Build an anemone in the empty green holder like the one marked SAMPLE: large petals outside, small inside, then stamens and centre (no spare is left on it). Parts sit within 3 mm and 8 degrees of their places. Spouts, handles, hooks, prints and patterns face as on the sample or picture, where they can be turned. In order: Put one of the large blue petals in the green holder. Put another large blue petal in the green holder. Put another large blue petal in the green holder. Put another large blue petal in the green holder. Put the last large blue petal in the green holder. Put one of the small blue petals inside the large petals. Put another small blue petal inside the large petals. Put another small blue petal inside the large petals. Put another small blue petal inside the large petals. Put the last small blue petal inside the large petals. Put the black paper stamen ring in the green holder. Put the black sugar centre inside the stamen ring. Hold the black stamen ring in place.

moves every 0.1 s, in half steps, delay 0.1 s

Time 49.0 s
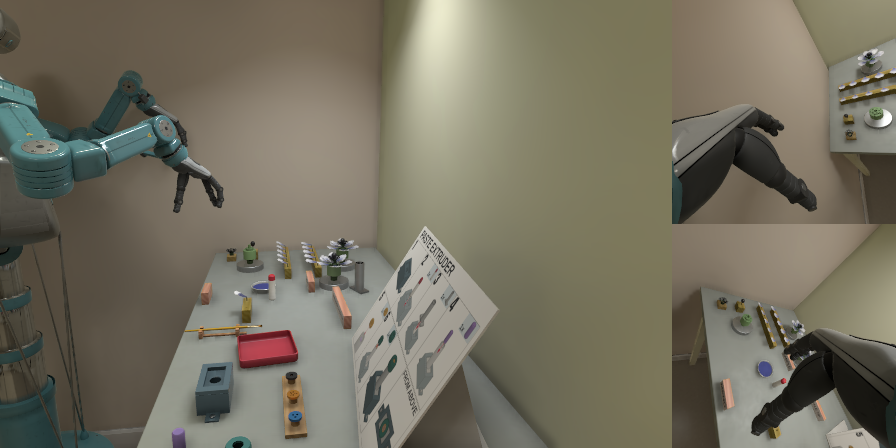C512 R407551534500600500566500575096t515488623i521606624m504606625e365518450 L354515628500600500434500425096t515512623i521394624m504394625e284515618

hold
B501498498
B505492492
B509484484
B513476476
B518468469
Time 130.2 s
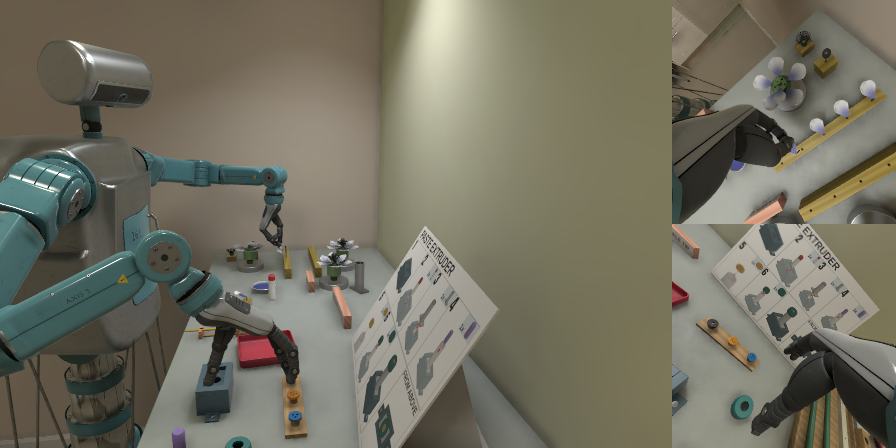C512 R471588394500600500598500519096t515488623i521606624m504606625e387564358 L455592602555582518579442520000t521441617i521431626m505465577e382538613

L462446501502444501500
L452458503503430504500
L448476501503422504500
L445492502500418504500
L445500504500416504500
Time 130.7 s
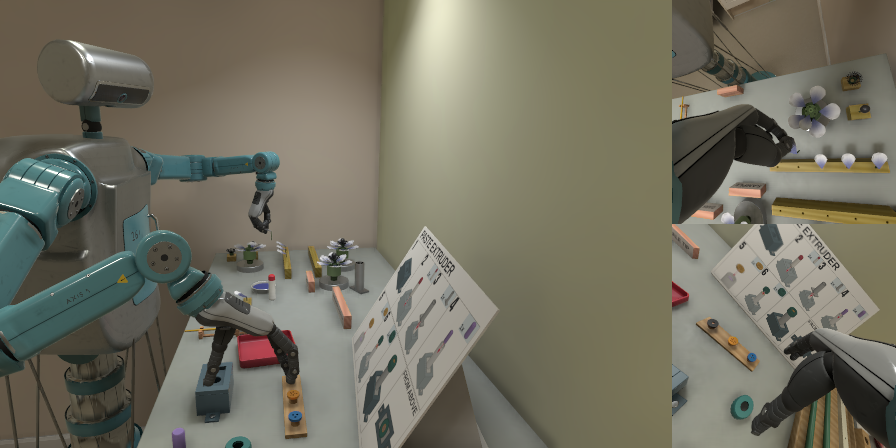C512 R471588394500600500598500519096t515488623i521606624m504606625e387564358 L442581604534582547556443560000t521441617i521431626m505465577e377534615

L445500507500418504500
L453502506500426504500
L462506506500438504500
L473520505498456504500
L483530503499474502500
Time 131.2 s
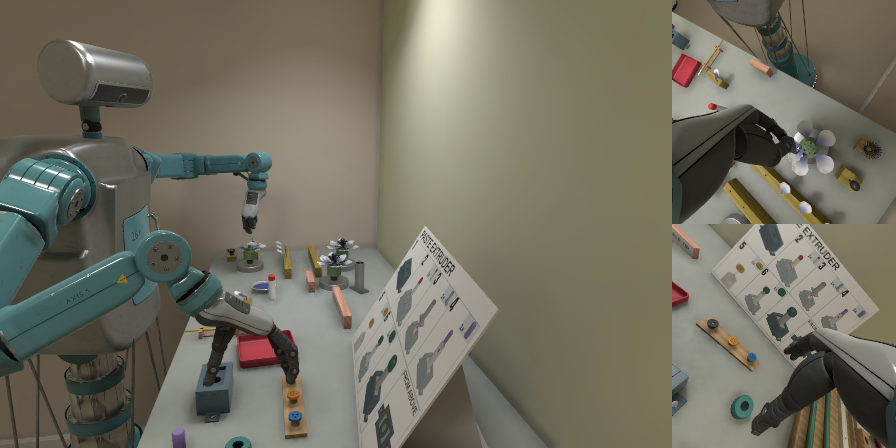C512 R471588394500600500598500519096t515488623i521606624m504606625e387564358 L428582606495582557509444582000t521441617i521431626m505465577e370533616

L493530501500488500500
L497524501
L500514500
hold
L500500500
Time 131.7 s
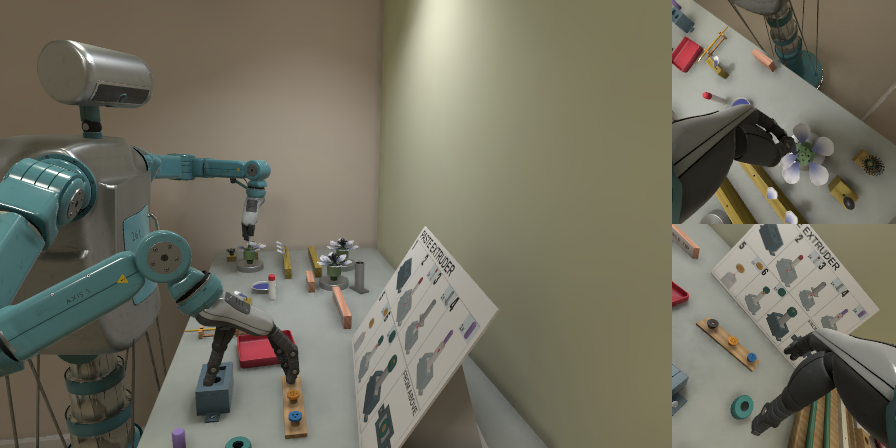C512 R471588394500600500598500519096t515488623i521606624m504606625e387564358 L426588606490582556502444583000t521441617i521431626m505465577e367533616

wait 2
L500502500500496500500
L498504499500492500500
L498506499
L500506500
L502508501
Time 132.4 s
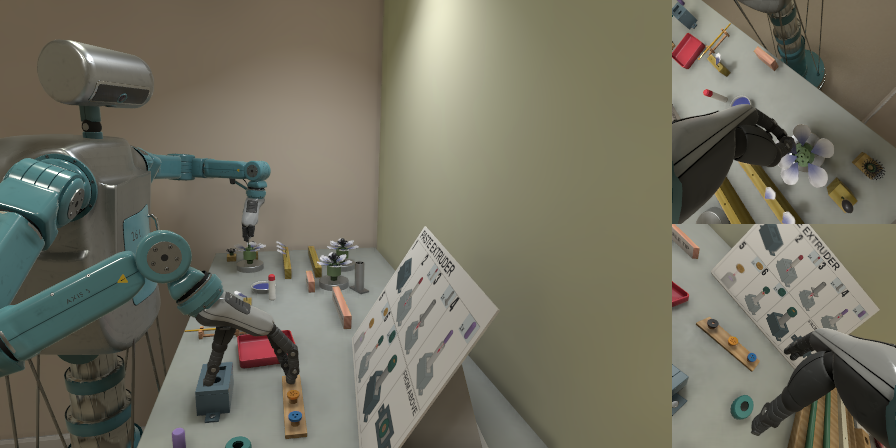C512 R471588394500600500598500519096t515488623i521606624m504606625e387564358 L426589606488582555499444583000t521441617i521431626m505465577e367533616

L502510501
L500514500
L498520499
L498522499
L500522500
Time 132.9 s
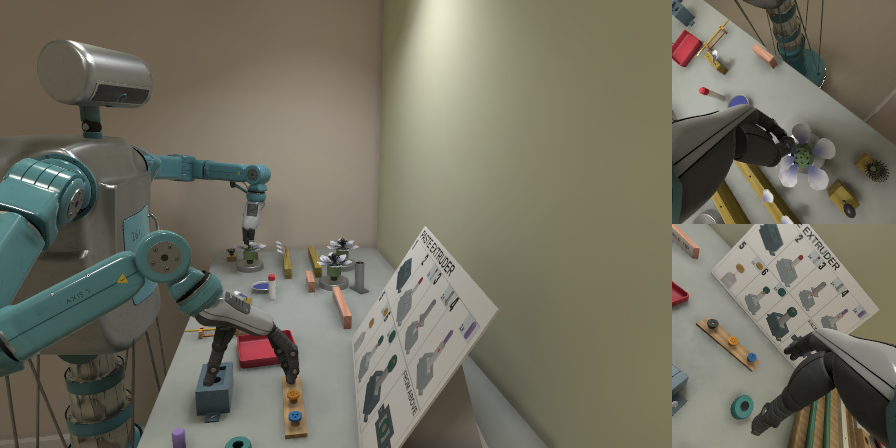C512 R471588394500600500598500519096t515488623i521606624m504606625e387564358 L426592606488582555499444583000t521441617i521431626m505465577e367534616

L502518501e502496501
L500512500
L500504500
hold
hold
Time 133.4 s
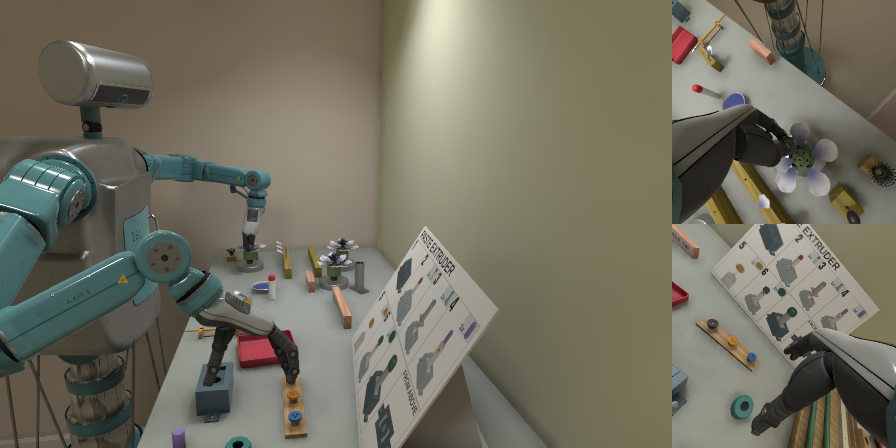C512 R471588394500600500598500519096t515488623i521606624m504606625e387564358 L426596606488582555499444583000t521441617i521431626m505465577e368534616

Lt500505503i500496500
Lt500509504
Lt501511505
Lt500506502i500497499
Lt499502500i500499499
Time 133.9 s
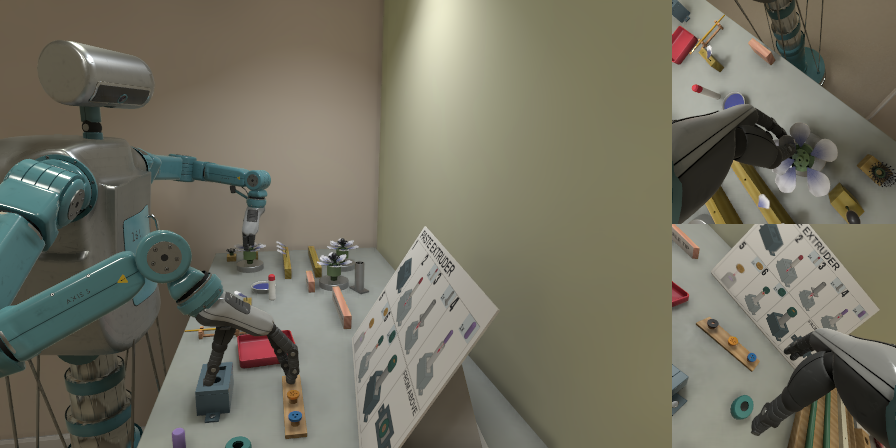C512 R471588394500600500598500519096t515488623i521606624m504606625e387564358 L426596606488582555499444583000t522450621i521427626m505465577e368534616

Lt498500499
hold
hold
Lt499501500
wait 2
L501498494
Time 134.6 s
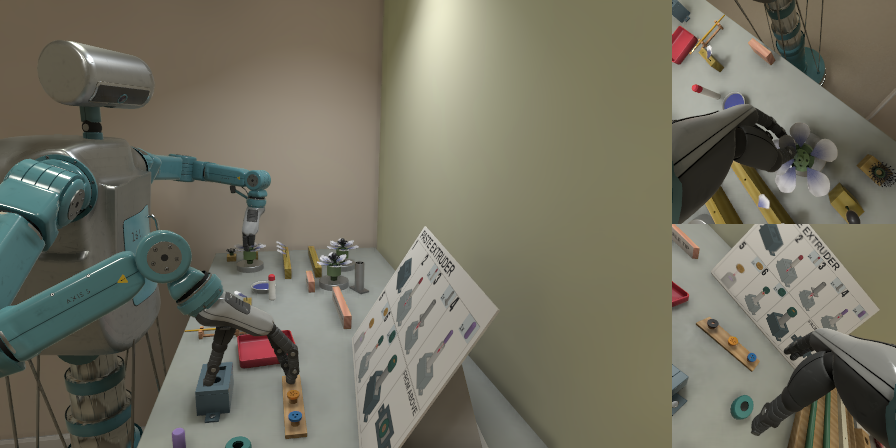C512 R471588394500600500598500519096t515488623i521606624m504606625e387564358 L426596606488582555499444583000t520451621i521427625m505465577e368534616

L502494487
L504490478
L504484473
L503470479
L502460487
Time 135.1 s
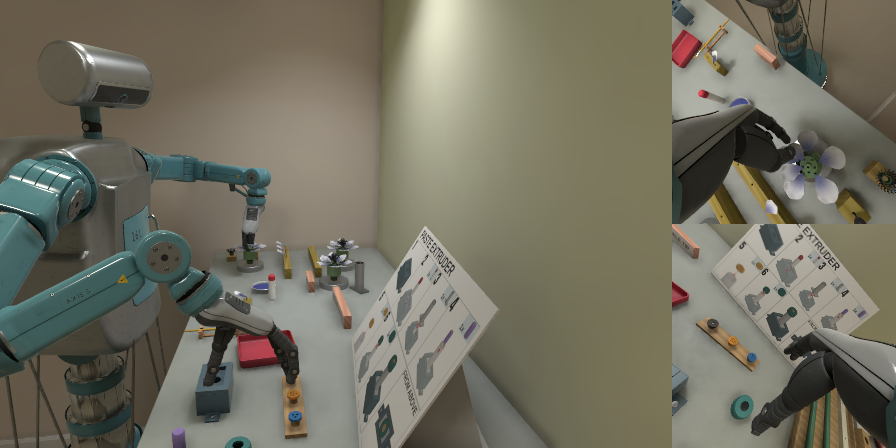C512 R471588394500600500598500519096t515488623i521606624m504606625e387564358 L427593601488582555500444583000t520451621i521427625m505465577e369534616

L508470497497508501500
L514486507496520503500
L527494518496538504500
L539496526495556506500
L550498534493572510500
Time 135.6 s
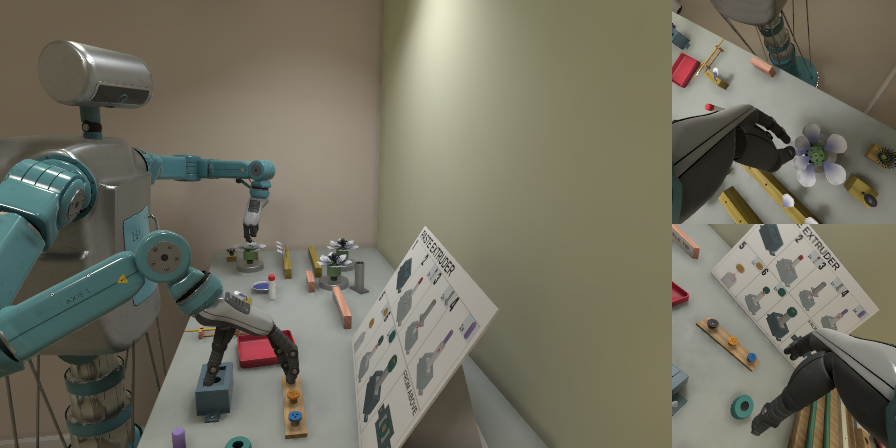C512 R471588394500600500598500519096t515488623i521606624m504606625e387564358 L431588603498584554518447583000t520451621i521427625m505465577e373534616

L557500539494582513500
L557502539496582512500
L554508535499578511500
L543528530500562509500
L531548522501544507500
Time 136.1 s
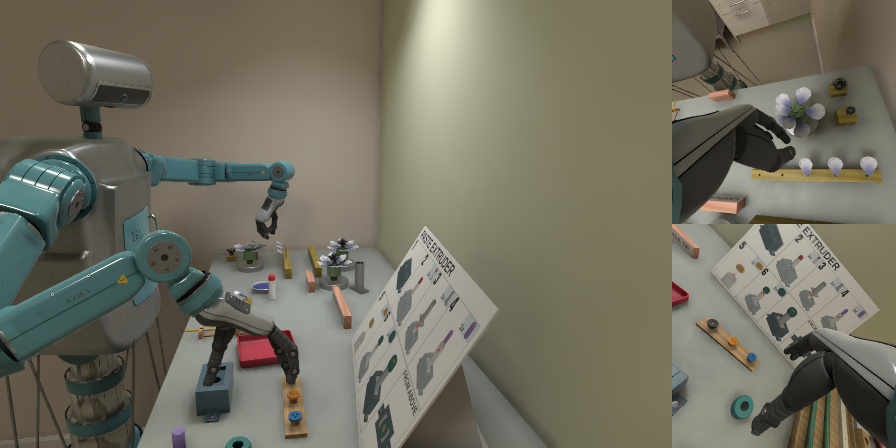C512 R471588394500600500598500519096t515488623i521606624m504606625e387564358 L447589612524587542573455551000t520451621i521427625m505465577e386537612

L516558512501526503500
L506556505502512501500
L503542504504504497500
L507528504504502493500
L509518504505502489500
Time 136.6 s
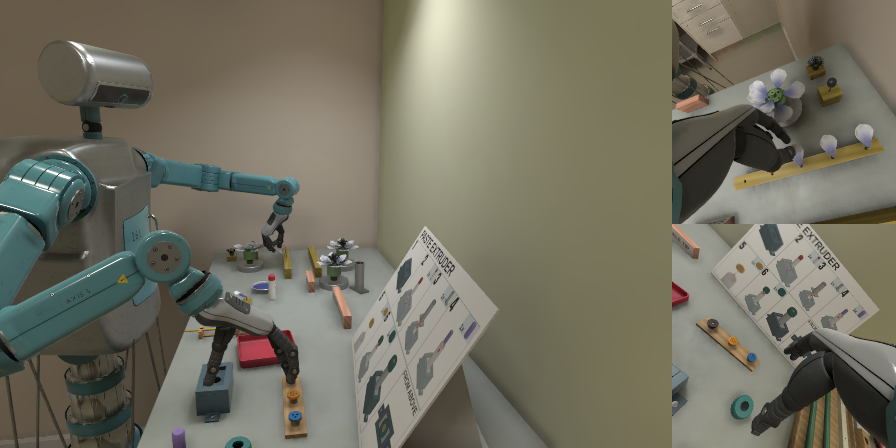C512 R471588394500600500598500519096t515488623i521606624m504606625e387564358 L451602614530587539581456538000t520451621i521427625m505465577e390541609

L508514506508502488500
L508510506509502487500
L506506505509504487500
L504502504507504486500
L503502504505502489500
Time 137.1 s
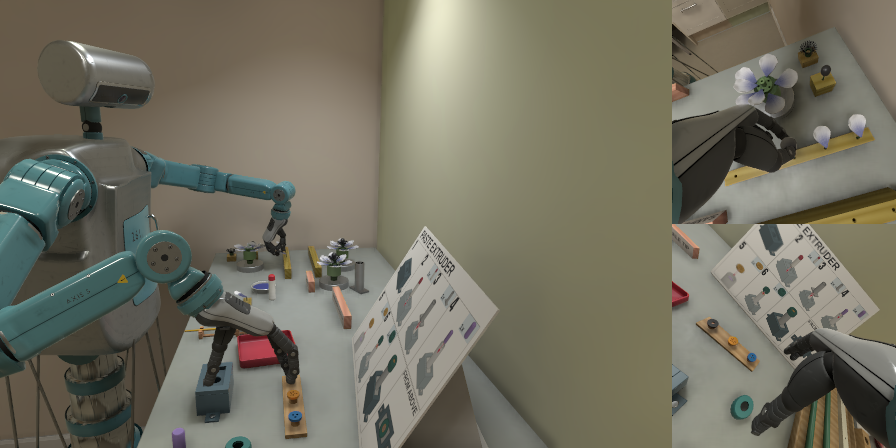C512 R471588394500600500598500519096t515488623i521606624m504606625e387564358 L453605616540580544577444532000t520451621i521427625m505465577e387542610

hold
L502500501501500498500
hold
hold
Lt502489495i501503501
hold
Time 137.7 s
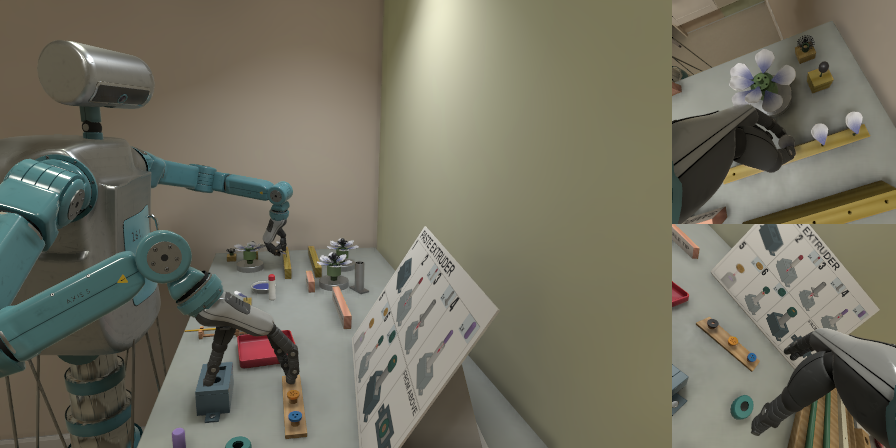C512 R471588394500600500598500519096t515488623i521606624m504606625e387564358 L454605617544578545574440530000t520451621i521427625m505465577e386542611

Li500504500
Lt501496497i500504499
hold
Li500504499
Lt499498499i499504499
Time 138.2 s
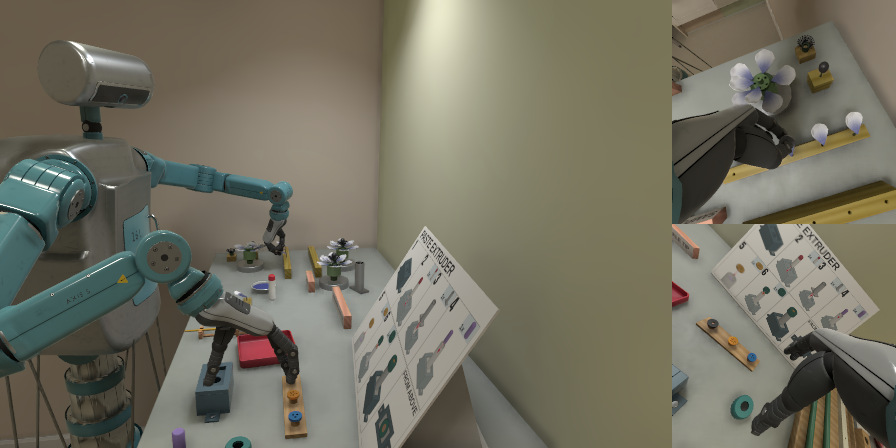C512 R471588394500600500598500519096t515488623i521606624m504606625e387564358 L454605617544578545574441530000t522442616i521431625m505465577e386542611

Li499504500
Lt499496498i499503500
hold
Lt500496499i500503500
hold
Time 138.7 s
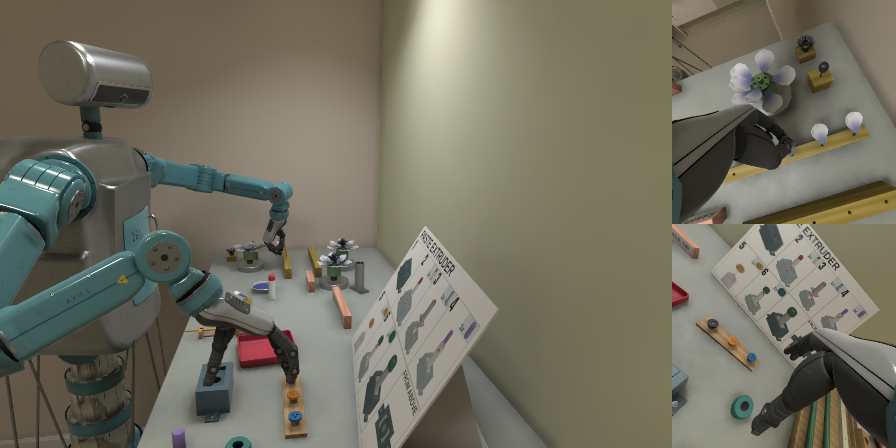C512 R471588394500600500598500519096t515488623i521606624m504606625e387564358 L454605617544578545574441530000t521442616i520432626m505465577e386542611

hold
L500496500
L500488500
L500476500
L500466500
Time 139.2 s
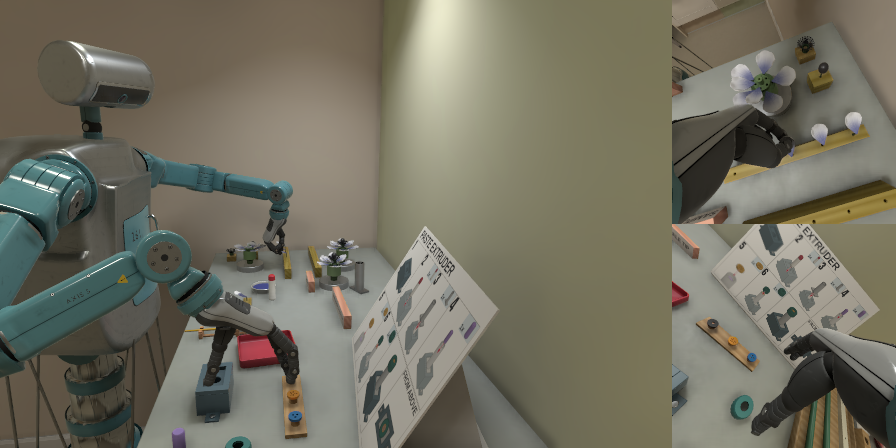C512 R471588394500600500598500519096t515488623i521606624m504606625e387564358 L454604617544578545574441530000t521442617i521432626m505465577e386542611

L500462500
L498466499
L500480500
hold
hold
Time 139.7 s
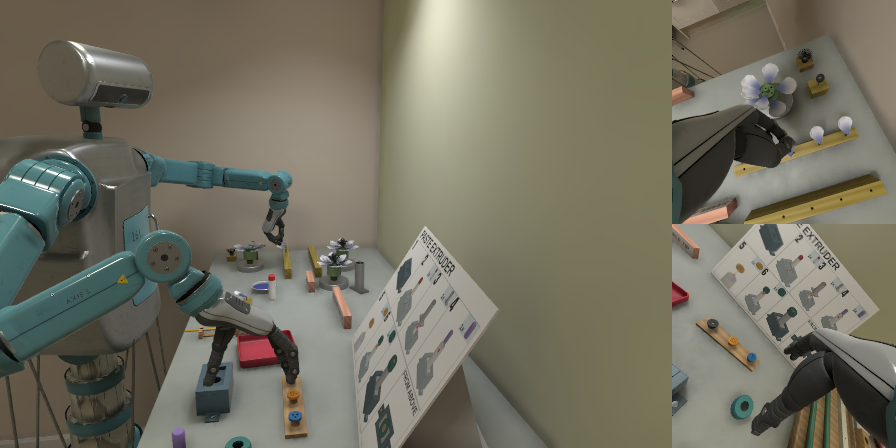C512 R471588394500600500598500519096t515488623i521606624m504606625e387564358 L454596616544578545574440530000t521441617i521432626m505465577e385539612

L496490500
L486476497500498500500
L467456490502494501500
L445442484502490501500
L417446479501484503500
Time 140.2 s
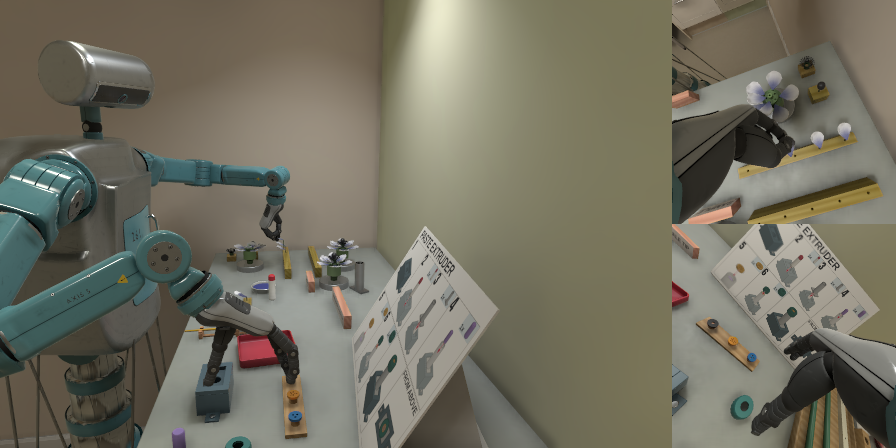C512 R471588394500600500598500519096t515488623i521606624m504606625e387564358 L450590616543578546574440531000t521441617i521432626m505465577e382537613

L399460475499480502500
L399480475499480502500
L413498477500482504500
L437518483500486504500
L461532490499492502500
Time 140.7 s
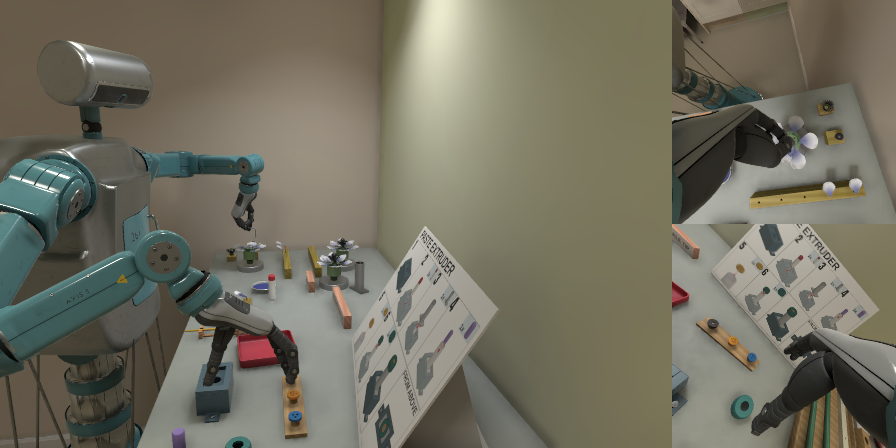C512 R471588394500600500598500519096t515488623i521606624m504606625e387564358 L426582610534578553569441542000t521441617i521432626m505465577e365531617

L479534497
L492526498
L498514499
hold
hold
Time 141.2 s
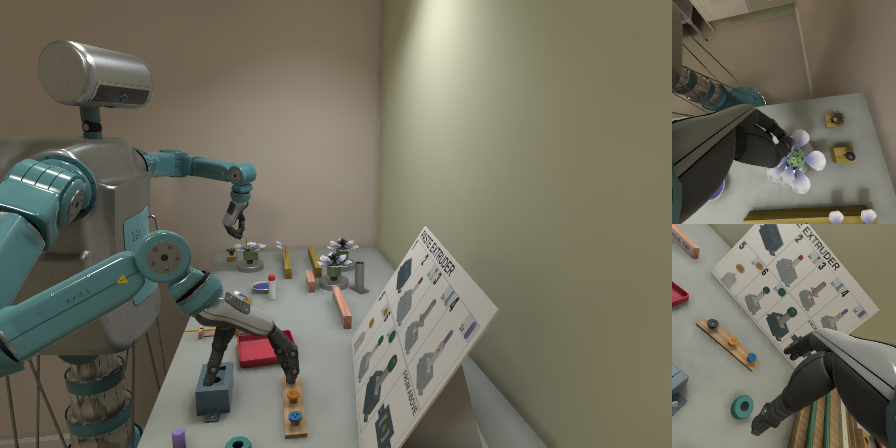C512 R471588394500600500598500519096t515488623i521606624m504606625e387564358 L420588608532578554568442545000t521441617i521432626m505465577e361530617

L502502501500494500500
L503504499499490502500
L501506498
L500506500500498500500
L500506500
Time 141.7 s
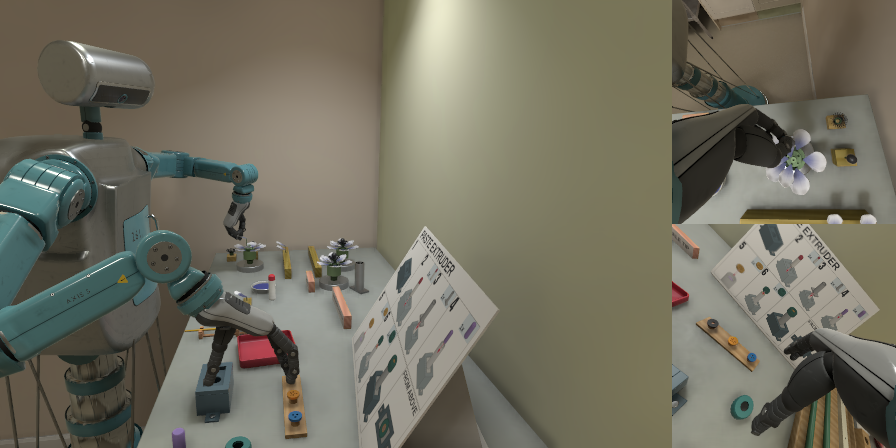C512 R471588394500600500598500519096t515488623i521606624m504606625e387564358 L421589608528578555566442548000t521441617i521432626m505465577e362531617

L500506500
hold
hold
hold
L500504500
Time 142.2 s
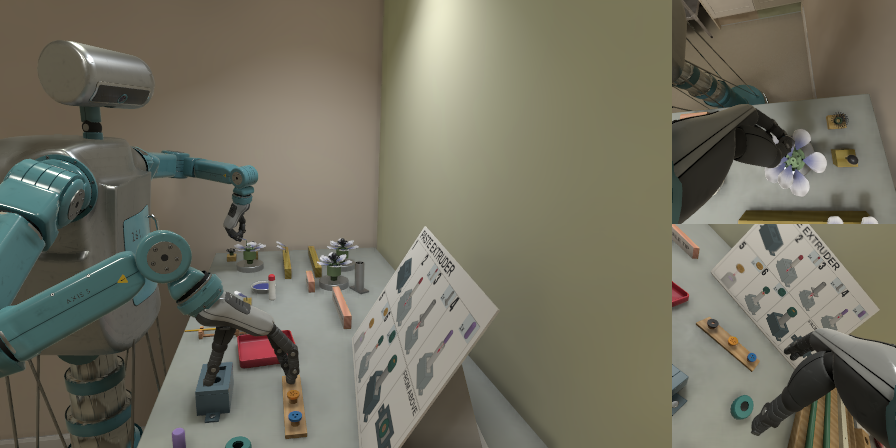C512 R471588394500600500598500519096t515488623i521606624m504606625e387564358 L421590608529578555566442548000t521441617i521432626m505465577e362531617

L500508500498500499500
L500514500
L500518500
L500520500
L500520500
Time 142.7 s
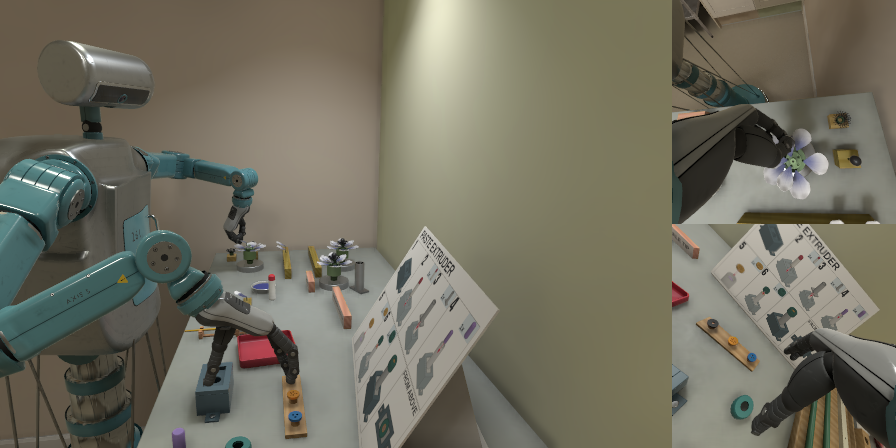C512 R471588394500600500598500519096t515488623i521606624m504606625e387564358 L421593608529579555566442548000t521441617i521432626m505465577e362532617

L500516500
L500510500
L500504500
L500502500
hold
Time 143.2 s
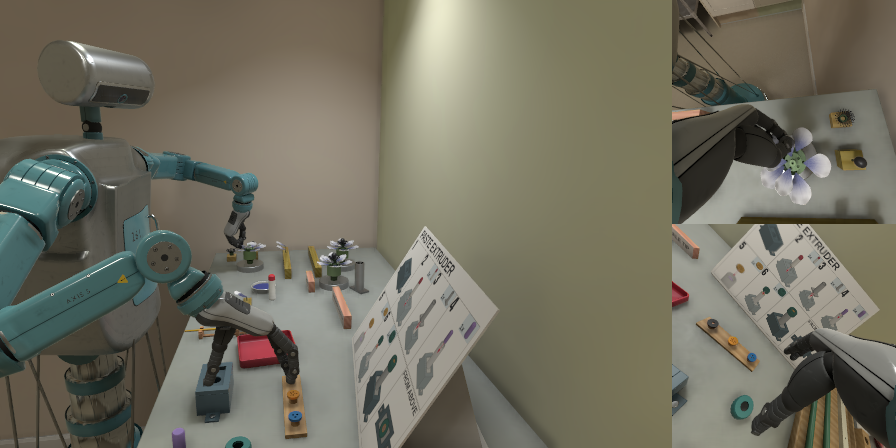C512 R471588394500600500598500519096t515488623i521606624m504606625e387564358 L421597608529579555566442548000t521441617i521432626m505465577e362532617

hold
Lt499510505i500496500
Lt500512506i500497500
Lt501512506i499497500
Lt499508503i500497499
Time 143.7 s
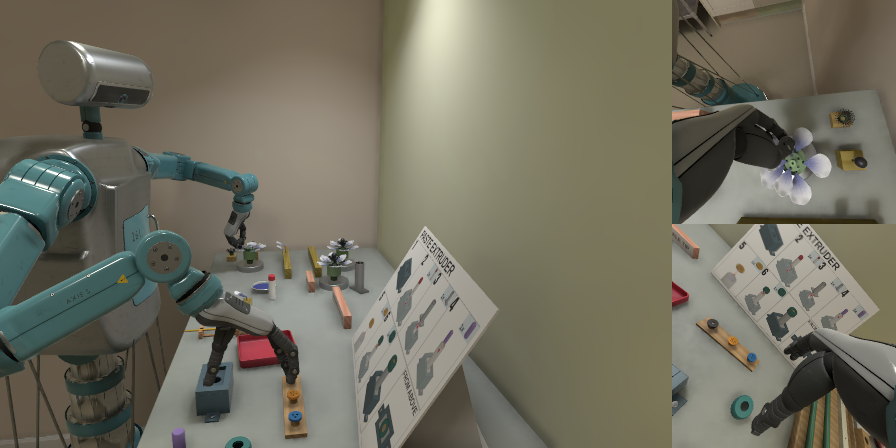C512 R471588394500600500598500519096t515488623i521606624m504606625e387564358 L421597608529579555566442548000t521447620i521430626m505465577e362533617

Lt499501500
Li501497500
Lt499497498
Li500499500
hold
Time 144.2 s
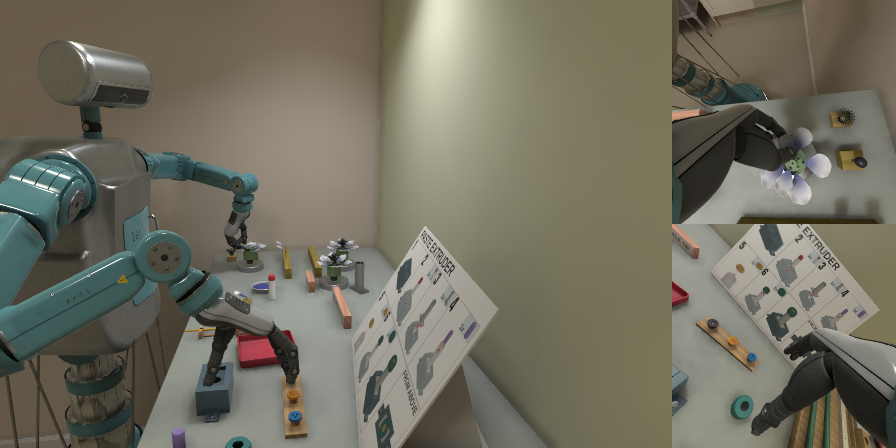C512 R471588394500600500598500519096t515488623i521606624m504606625e387564358 L421597608529579555566442548000t521452622i521426626m505465577e362533617

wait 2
L496498496
L492494489
L486490482
L484484479
L486472482
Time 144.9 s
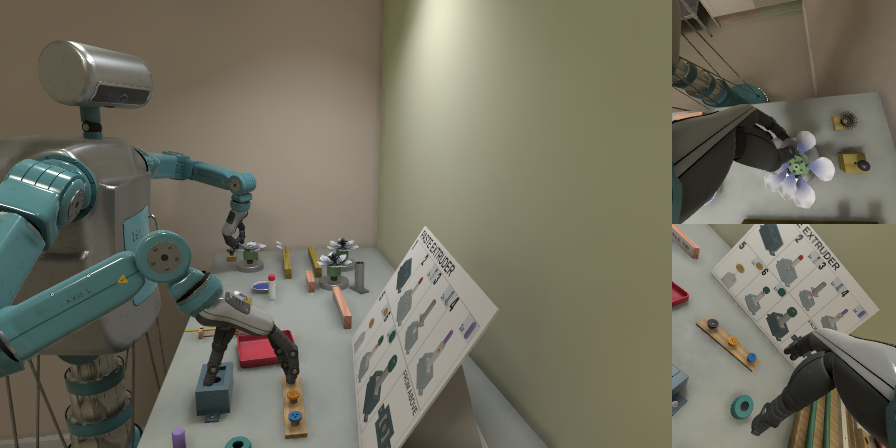C512 R471588394500600500598500519096t515488623i521606624m504606625e387564358 L419595606529578555566442548000t520451621i521426625m505465577e361532617

L494462490
L507468504498506499500
L522482520496514498500
L543492544492528494500
L565494563487542491500
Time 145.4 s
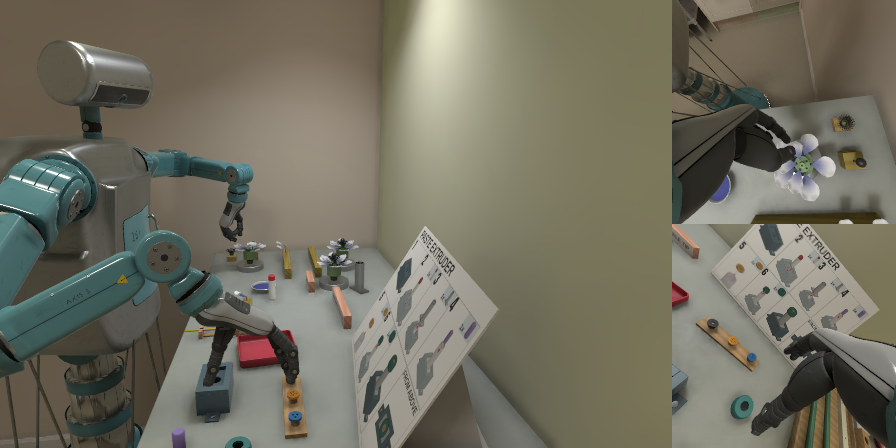C512 R471588394500600500598500519096t515488623i521606624m504606625e387564358 L419588605532579552568442546000t520451621i521426625m505465577e360530617

L580498577482554491500
L588504584481558493500e531504500
L579522575483550494500
L561538557487540494500
L537552534493524496500
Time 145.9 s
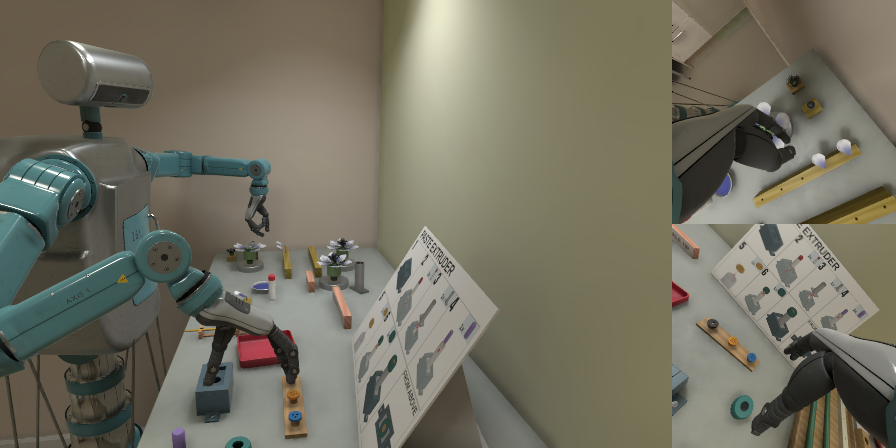C512 R471588394500600500598500519096t515488623i521606624m504606625e387564358 L440589623554582519579443522000t520451621i521426625m505465577e366531617

L518554518498512499500
L510546507
L512534504
L517526502
L521518503
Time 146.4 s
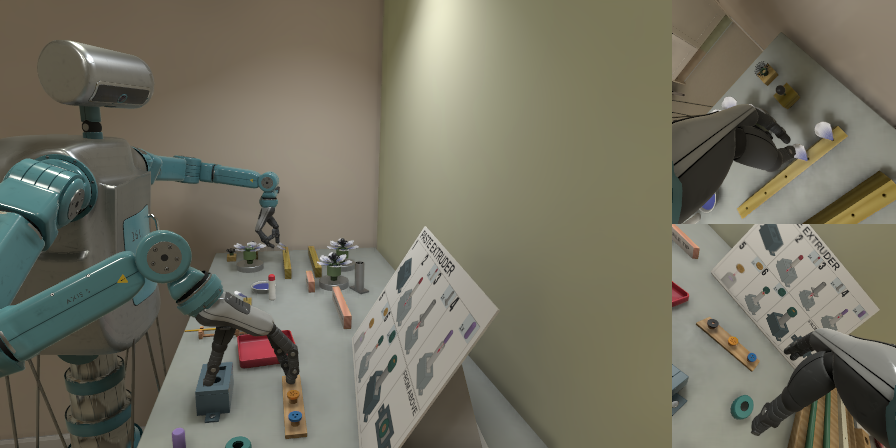C512 R471588394500600500598500519096t515488623i521606624m504606625e387564358 L447602628557582510581443514000t520451621i521426625m505465577e372536615

L521512503
L517506502
L511504501
hold
L500500500
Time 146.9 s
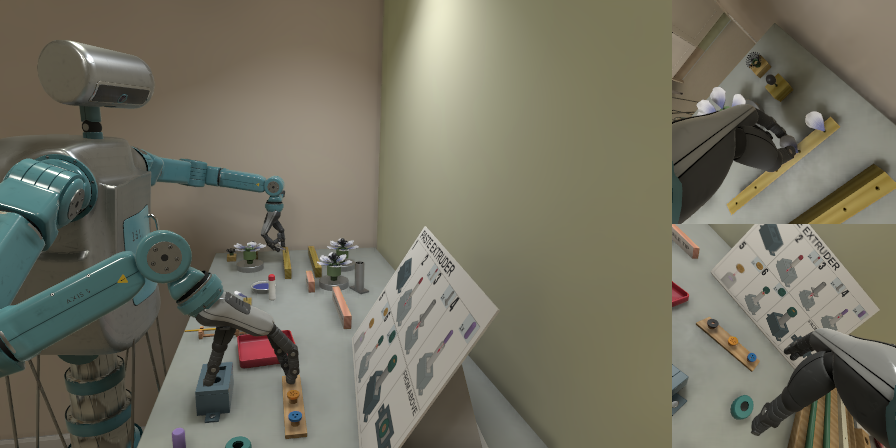C512 R471588394500600500598500519096t515488623i521606624m504606625e387564358 L451605629557582510581443514000t520451621i521426625m505465577e377538614

hold
Lt501490495i500504501
hold
Li500504500
Lt501496497i500504499
hold
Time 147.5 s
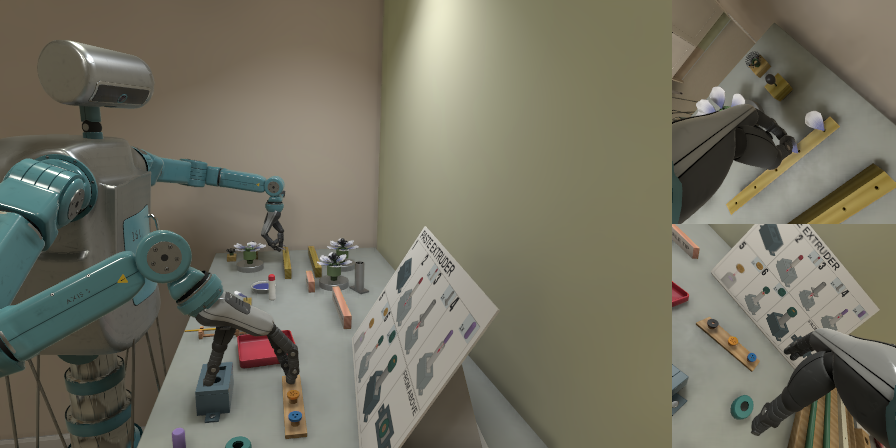C512 R471588394500600500598500519096t515488623i521606624m504606625e387564358 L451605629557582510581442514000t521443617i521430626m505465577e377538614

Li501503499
Lt500497499i501504499
Lt499495498i501505499
Li500504500
Lt500495499
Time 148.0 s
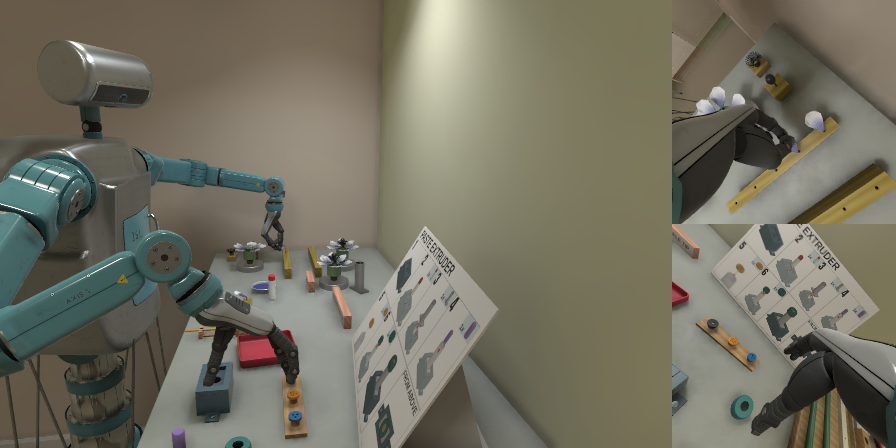C512 R471588394500600500598500519096t515488623i521606624m504606625e387564358 L451605629557582510581442514000t522442616i522432625m505465577e377538614

Li498503500
hold
hold
L500494500
L500488500
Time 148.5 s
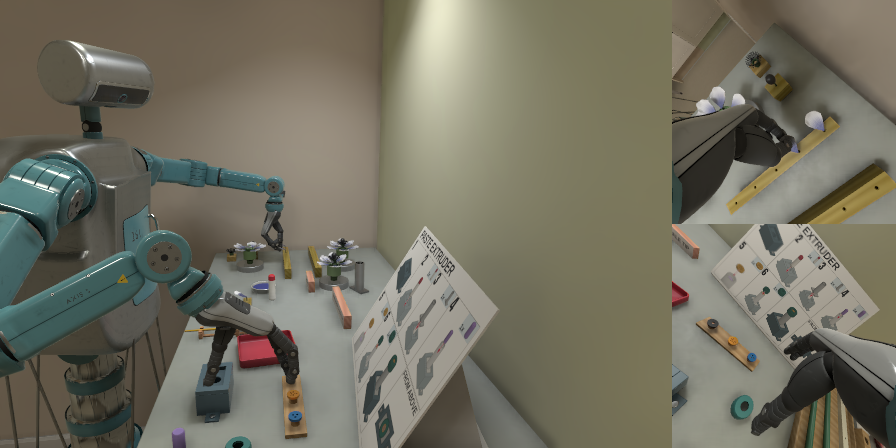C512 R471588394500600500598500519096t515488623i521606624m504606625e387564358 L451605629557582510581443514000t522441617i520431626m505465577e377538614

L500476500
L500466500
L500462500
L500466500
L500480500
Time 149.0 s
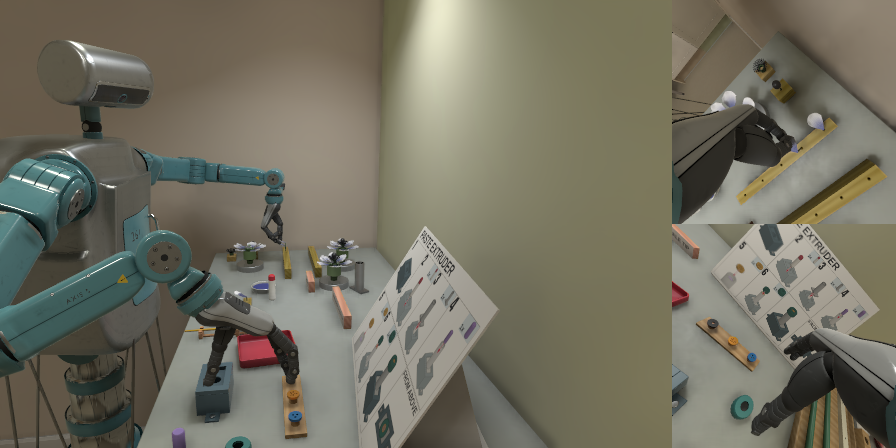C512 R471588394500600500598500519096t515488623i521606624m504606625e387564358 L451597629557582510581442514000t522441617i520431626m505465577e376536615

L500494500
hold
hold
L496488498500504500500
L490474497500508500500
L478454491503522499500
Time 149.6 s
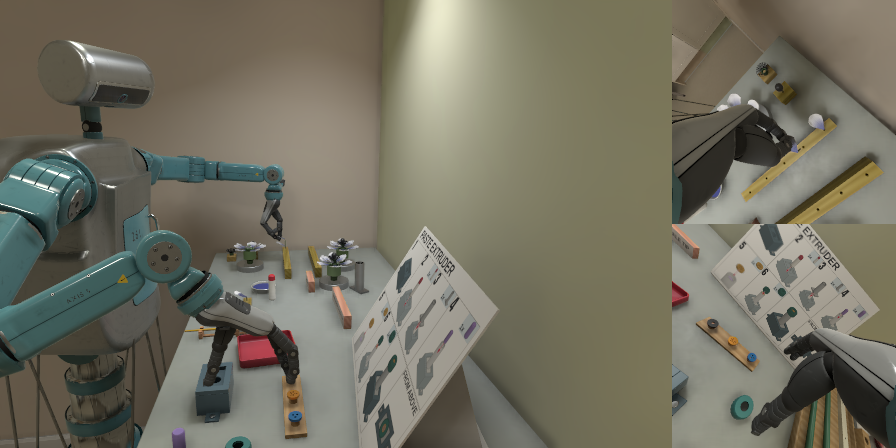C512 R471588394500600500598500519096t515488623i521606624m504606625e387564358 L451594628557582509581442513000t522441617i520431626m505465577e376535615

L463442484503540499500
L445446475504558500500
L431462468504574500500
L424480465504582500500
L422494464504582500500
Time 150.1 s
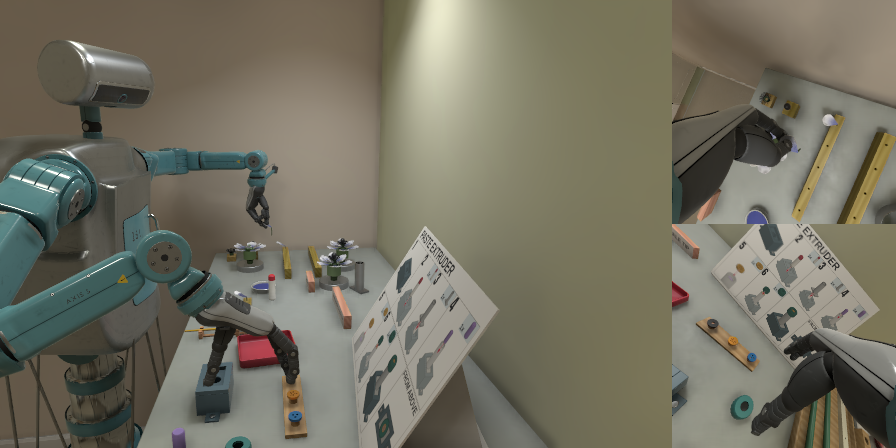C512 R471588394500600500598500519096t515488623i521606624m504606625e387564358 L437581622556581484576442471000t522441617i520431626m505465577e361528617

L430502466504576497500
L441506471504566497500
L457518479503548499500
L473530487500532500500
L487532494500516500500
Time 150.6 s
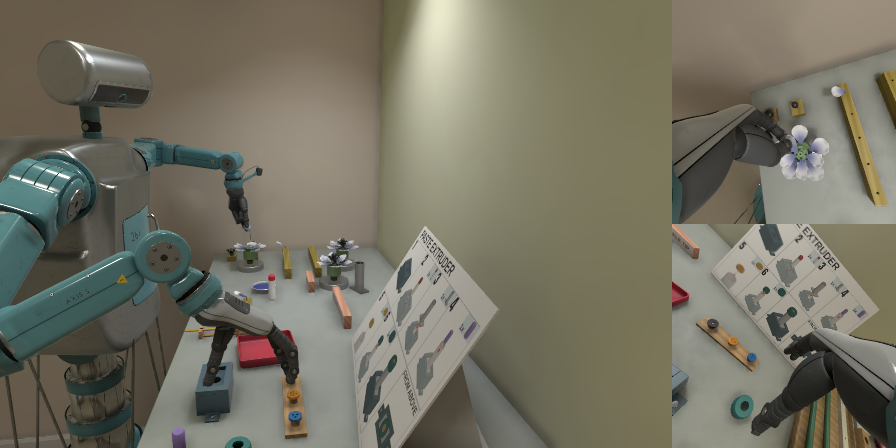C512 R471588394500600500598500519096t515488623i521606624m504606625e387564358 L421584613540582459546443432000t522441617i520431626m505465577e342521614

L496524498
L500514500
hold
hold
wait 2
L499502502
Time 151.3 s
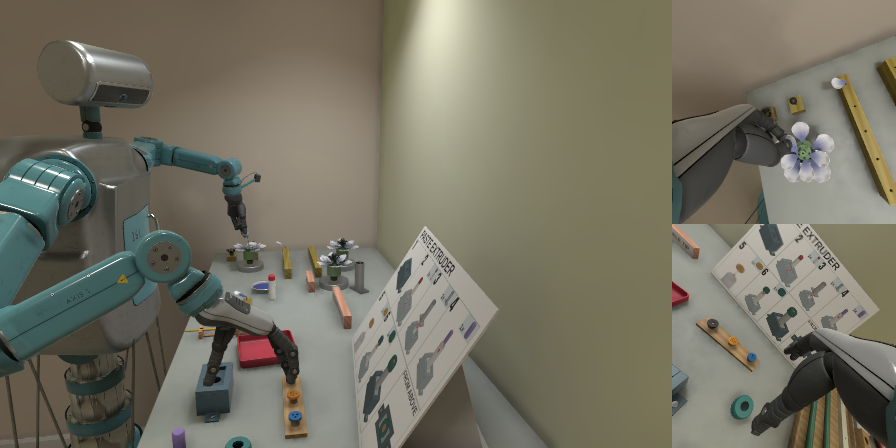C512 R471588394500600500598500519096t515488623i521606624m504606625e387564358 L420588612538582457543443430000t522441617i520431626m505465577e341520614

L498504504498500499500
L498504504
L499506502
L498508499
L498510499
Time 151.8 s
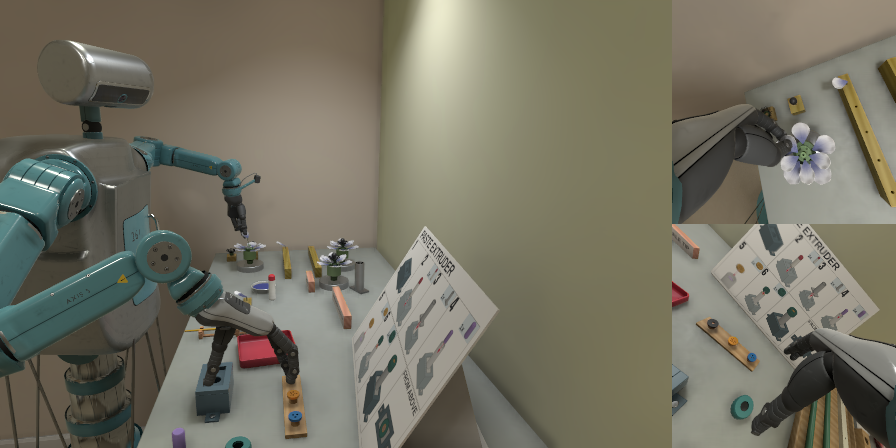C512 R471588394500600500598500519096t515488623i521606624m504606625e387564358 L420589613538581456543442430000t522441617i520431626m505465577e341520614

L500514500
L500520500
L500524500
L500522500
L500516500
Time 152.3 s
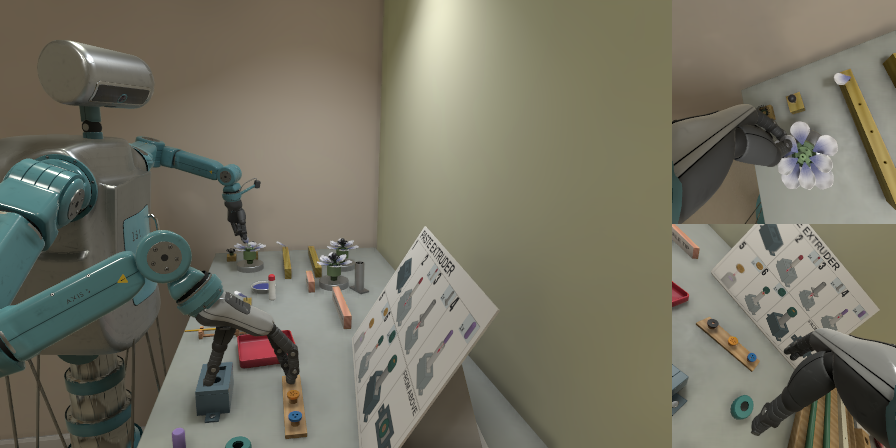C512 R471588394500600500598500519096t515488623i521606624m504606625e387564358 L420594613538581456543443430000t522441617i520431626m505465577e342521614

L500512500
hold
hold
hold
L500500500t500507504i500496500
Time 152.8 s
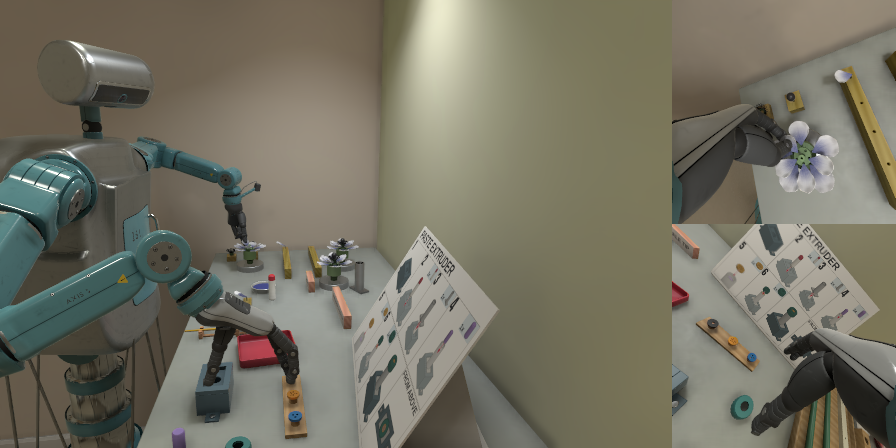C512 R471588394500600500598500519096t515488623i521606624m504606625e387564358 L420596613538581456543443430000t522441617i520431626m505465577e342521615

Lt500510505i500497500
Lt501512505
Lt500506502i500497499
Lt499501500
Lt498499499i501498500
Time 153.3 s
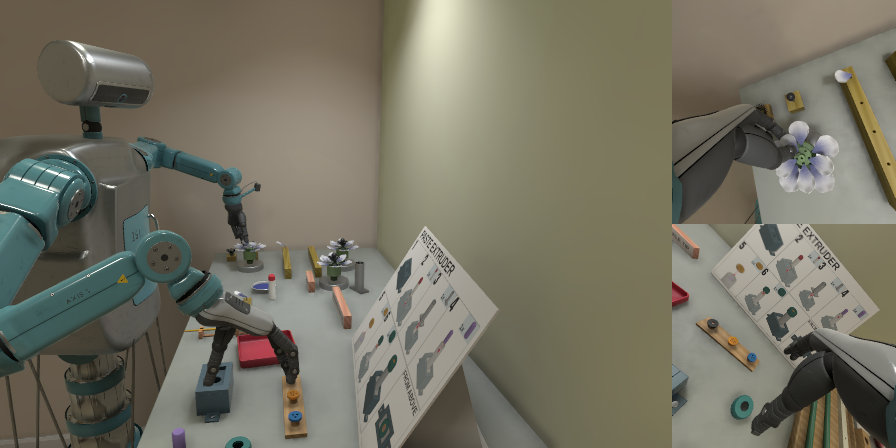C512 R471588394500600500598500519096t515488623i521606624m504606625e387564358 L420596613538581456543443430000t522452622i520427626m505465577e342521615

hold
hold
Lt499501500
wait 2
L497498505
L493494510e492504498
L487490518
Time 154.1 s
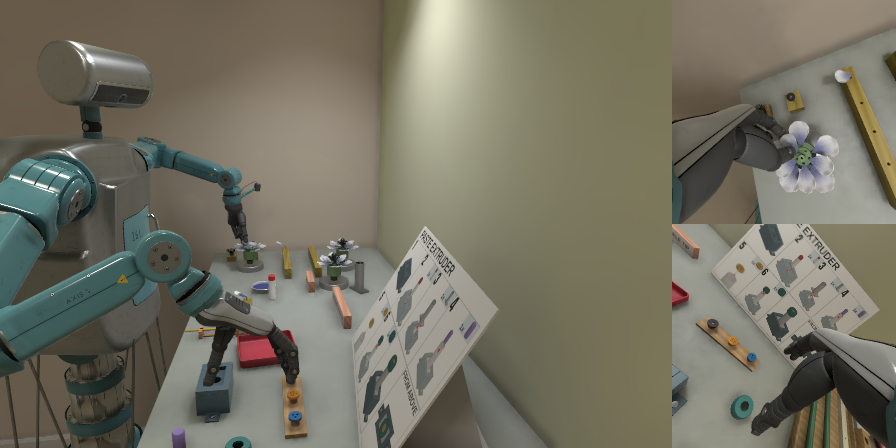C512 R471588394500600500598500519096t515488623i521606624m504606625e387564358 L419596613538581456543443430000t520451621i521426626m505465577e342521615

L483484521
L485470517
L492460512
L504470511499492502500
L514484516499480502500
